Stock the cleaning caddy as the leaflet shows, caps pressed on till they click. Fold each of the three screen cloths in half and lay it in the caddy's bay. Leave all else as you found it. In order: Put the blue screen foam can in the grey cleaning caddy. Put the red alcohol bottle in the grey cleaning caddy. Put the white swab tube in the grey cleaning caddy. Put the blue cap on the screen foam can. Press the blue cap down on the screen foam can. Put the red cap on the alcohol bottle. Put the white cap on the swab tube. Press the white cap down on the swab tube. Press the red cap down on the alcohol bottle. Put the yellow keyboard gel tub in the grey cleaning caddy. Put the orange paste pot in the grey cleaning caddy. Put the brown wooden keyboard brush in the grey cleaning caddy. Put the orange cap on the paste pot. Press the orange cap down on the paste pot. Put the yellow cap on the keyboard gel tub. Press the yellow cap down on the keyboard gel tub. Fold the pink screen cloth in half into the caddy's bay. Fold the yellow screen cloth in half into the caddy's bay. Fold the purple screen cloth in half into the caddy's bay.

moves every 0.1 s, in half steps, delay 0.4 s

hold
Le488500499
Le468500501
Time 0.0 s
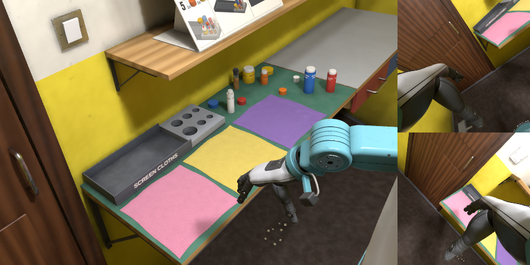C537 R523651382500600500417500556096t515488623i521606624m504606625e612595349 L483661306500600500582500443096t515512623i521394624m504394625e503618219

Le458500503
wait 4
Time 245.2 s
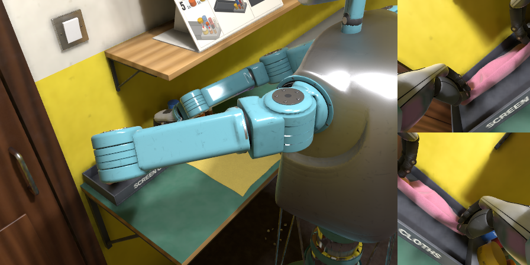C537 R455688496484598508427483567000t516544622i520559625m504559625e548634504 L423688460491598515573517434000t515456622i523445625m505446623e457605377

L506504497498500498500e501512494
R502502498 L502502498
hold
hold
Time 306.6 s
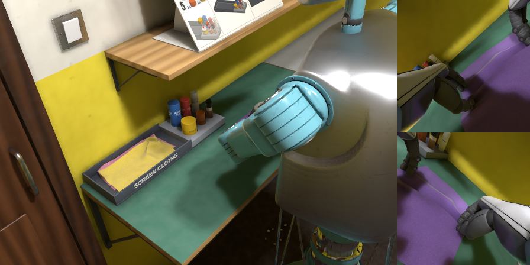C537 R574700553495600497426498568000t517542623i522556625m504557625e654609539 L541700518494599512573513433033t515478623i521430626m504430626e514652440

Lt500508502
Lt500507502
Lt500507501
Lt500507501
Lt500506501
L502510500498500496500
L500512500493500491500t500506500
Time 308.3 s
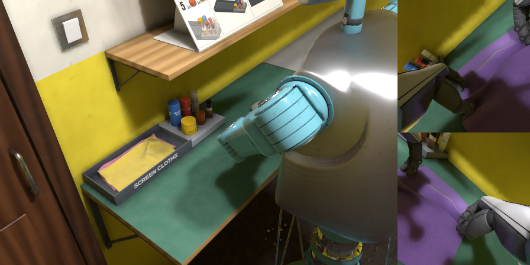C537 R574700553495600497426498568000t517542623i522556625m504557625e654609539 L541700518504600503574499433038t515483625i521430626m504430625e514651440

L502502498t500492498i500507498m500506499
L502502498m500506499
L502502498t500491497i499509498m500507499
L502504498500500502500t500490496i499510497m500507498
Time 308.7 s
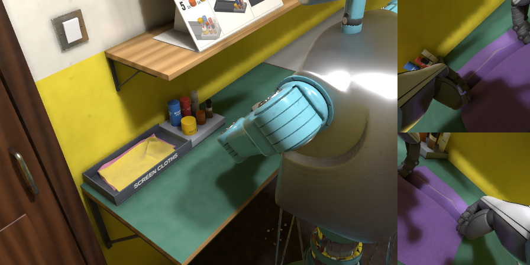C537 R574700553495600497426498568000t517542623i522556625m504557625e654609539 L541701518505600503574499433004t517459620i520443623m504436624e514652440

L504504498m500507498
L504506496500500502500t501488496i500511496m500507498
hold
L502506496500500502500i500512496m501506498
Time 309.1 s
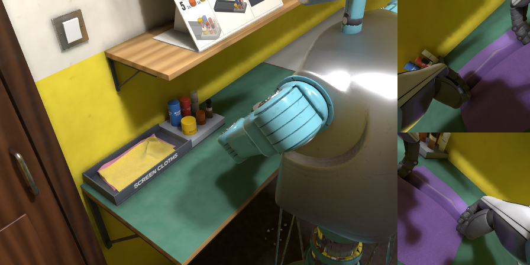C537 R574700553495600497426498568000t517542623i522556625m504557625e654609539 L542700517505600503574499433002t517458621i521443623m504439624e514652440

Lt501487495i499513495m501506498
L502506498500500502500
hold
L502506498500500500500i500514495m500506498
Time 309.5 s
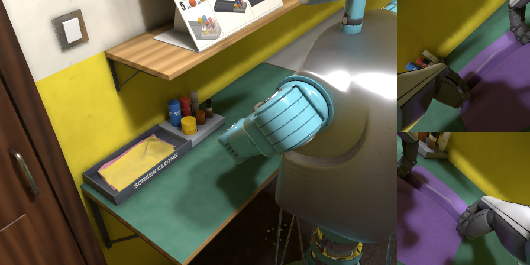C537 R574700553495600497426498568000t517542623i522556625m504557625e654609539 L542700517503600504574501432000t517458621i521443624m504442624e514652440

hold
Lt501486494
hold
Lm500506498
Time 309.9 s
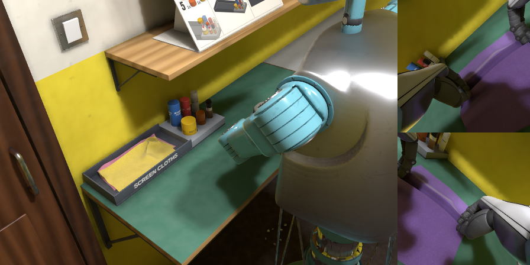C537 R574700553495600497426498568000t517542623i522556625m504557625e654609539 L542700517502600505574502432000t517458621i520444624m505443624e514652440

hold
Li497514494
Lt501485494
hold
L500504498
R500500502 L500502498
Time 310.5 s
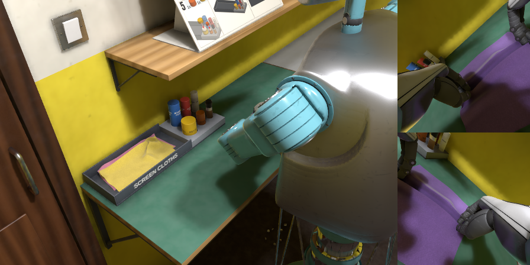C537 R574700553495600497426498568000t517542623i522556625m504557625e654609539 L542700517502600506574502432000t517458621i523445625m504444624e514652440

R502496502 L500498500i500515494
R502490502 L498492500m500507497
R500484500 L498484500
R500482500 L498480500i499515494
R500480500 L500478500t502484493
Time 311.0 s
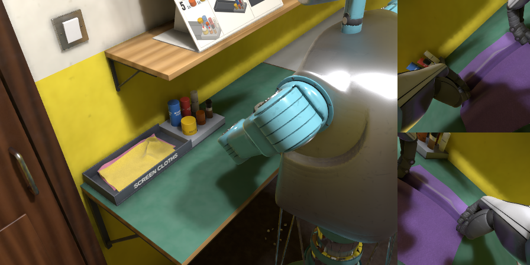C537 R574700553495600497426498568000t517541623i522556625m504557625e654609539 L543700517502600505574502432000t515457622i520444625m504444625e514652440

R502478500 L500478502
R500476500 L500476502
R500474502502500502500 L498472500502500502500e487484511
R498472502 L498470500e482476516
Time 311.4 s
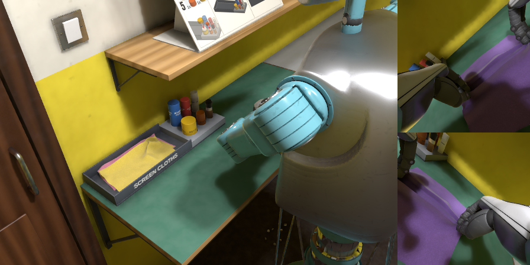C537 R575696553495600497426498568000t517542623i522556625m504556624e655608539 L542697517502600505574502432000t515458622i521445625m504446624e514652440

R498470502502500502500 L498470502e485478514
R498470502 L498470502500500502500
R500470502502500502500 L498470502
R496468502 L496470502502500502500e489480511
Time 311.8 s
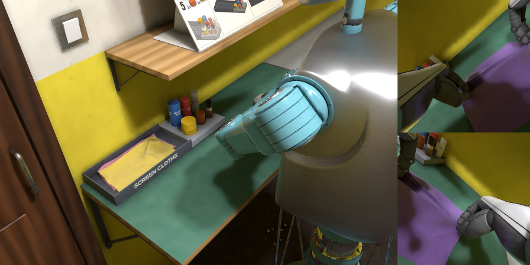C537 R575691553494600498427497568000t517542623i522556625m504556624e657605537 L542691517502600506574503432000t515458622i520445625m504446624e512650441

R494468503502500504500 L494468503502500504500e482472516
R490468503502500504500 L490466503502500504500e483472514
R489466507502500504500 L489466505504500504500e487478509
R485464510505500506500 L483464510505500506500e483472510
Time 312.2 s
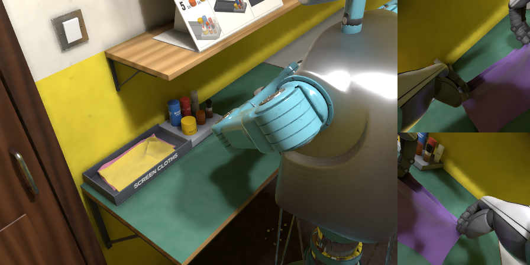C537 R574685553493600499427495568000t517542622i522556625m504556624e659602536 L542685518501600507574504432000t515458622i520445625m504446624e510646444

R481464508505500506500 L479466508505500506500e477466515
R477466509507500505500 L477466509505500506500e477470509
R474470505507500505500 L474468505505500506500e480480502
R468476499505500508500 L468474499505498506500e475488495
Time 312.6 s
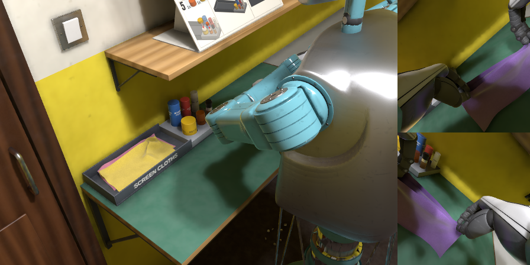C537 R572678555491600501427492568000t517542622i522556625m504556624e661600535 L540678519498600510573508433000t515458622i520445625m504446624e507641446

R463482492505500506500 L461482492505498506500
R456488487505500506500 L456490487505500506500
R452492483507500505500 L452492483507500507500
R450494481507500507500 L452494481507500507500
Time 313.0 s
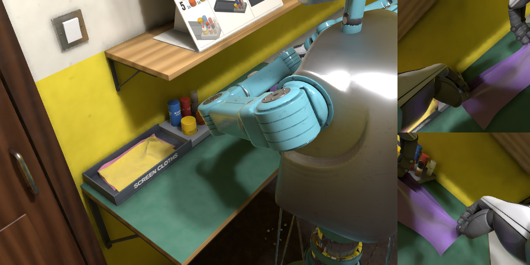C537 R567671556486599506427486567000t517542622i522556625m504556624e660600535 L534671520494599513573513433000t515458622i520445625m504446624e503635448

R449496479505500508500 L449496479505500506500
R451498475505500506500 L449498475503500506500
R450498469504500504500 L448498469503500506500e454496463
R449496461504500504500 L449498461502500504500e451496457
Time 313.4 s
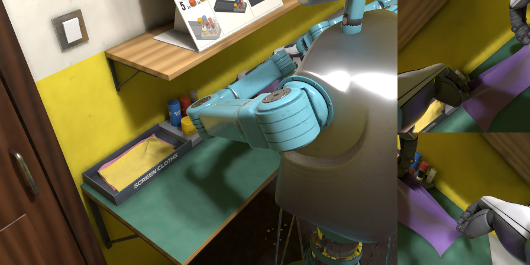C537 R557668553482598510428481566000t517542622i522556625m504556624e655604539 L525668518489598517573520434000t515458622i520445625m504446624e495635444

R449498455 L449498455502500502500e450498451
R448498449502500502500 L450500449502500502500e452500447
R448498447 L448500447e454498443
R450500447502500502500e423534512 L448500447500498502500e457496438
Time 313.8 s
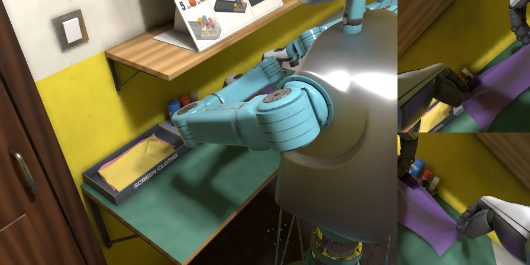C537 R547668548479597513429476566000t517542622i522556625m504556624e646611544 L514667512485597520571524434000t515458622i520445625m504446624e486635438

R450500447 L448500447500498502500e461494436
R450500447502500502500 L450500447500500502500e463492434
R450500445 L450500445500500502500e462492430
R450500445500500502500 L450500445e468496425
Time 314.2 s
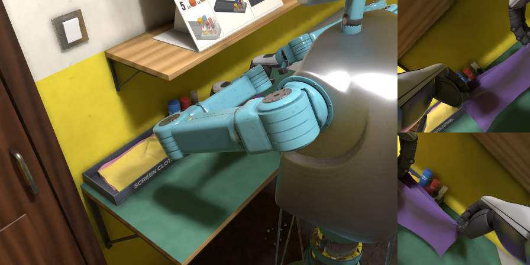C537 R536667537477596514429474565000t517542622i522556625m504556624e632619548 L503667502485596522571526435000t515458622i520445625m504446624e476634427

R448500447500500502500 L450500447502500502500e475498422
R448500447502500502500 L450500447
R450498447502500502500 L448500447
R450498445 L448500447500500502500
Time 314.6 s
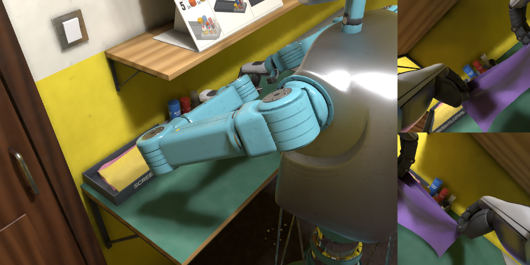C537 R525667526476596515429472565000t517542622i522556625m504556624e615626548 L492667490483596522571528435000t515458622i520445625m504446624e468633413

R450498447502498502500e424516470 L448500447
R450500447e426512468 L448498447502500502500
R450500449502500504500e432512463 L450498447502500502500
R450500451e437512461 L450500449502498504500
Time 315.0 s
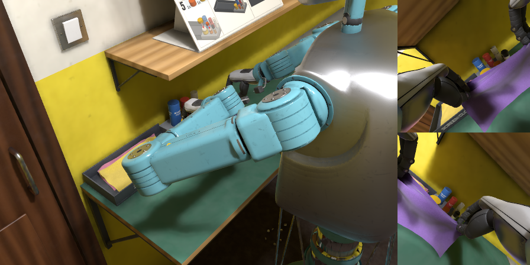C537 R514667515475596516430471565000t517542622i522556625m504556624e597633544 L482667479482596523571529435000t515458622i520445625m504446624e463631396

R451500453502500504500e441508460 L451500453502498504500
R453500457502500504500e446506462 L451502457502500504500
R453500459504500504500e451504461 L451502459504500504500
R453502459505500506500e453504459 L453502459504500504500
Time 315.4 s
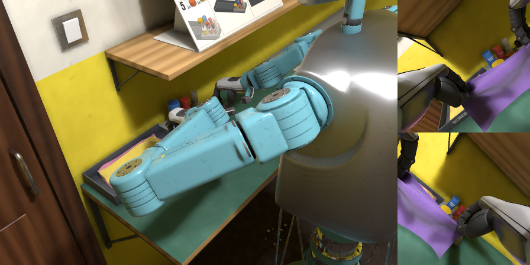C537 R503667504474595517430469564000t517542622i522556625m504556624e582636537 L471667468481595525570531436000t515458622i520445625m504446624e461627378

R453502459505500506500 L453502459504500504500
R453502461505500506500 L453502461505500506500
R453500461 L453502461505500506500
R455502461502498504500 L453502461504500504500
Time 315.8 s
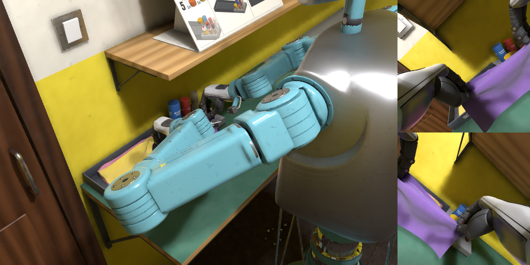C537 R493667495471594520431466563000t517543622i522556625m504556624e570637529 L460667460478594527569534437000t515458622i520445625m504446624e462621364

R455502461505498506500e465494458 L453502461504500504500
R458502464505500506500e467492459 L458500464502500504500
R464500470 L464500470502500504500
R476500479500500504500 L474500479
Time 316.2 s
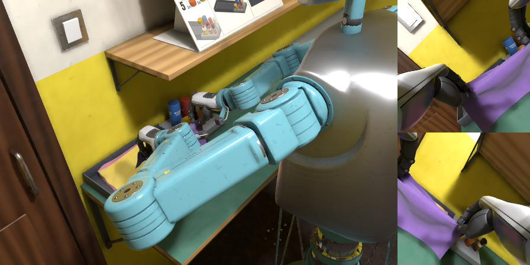C537 R483667487469592522432462563000t517543622i522556625m504556624e561638520 L451667451475592530568539438000t515458622i520445625m504446624e466616352

R484500486 L482502486502500502500
L491500493
R498500498
hold
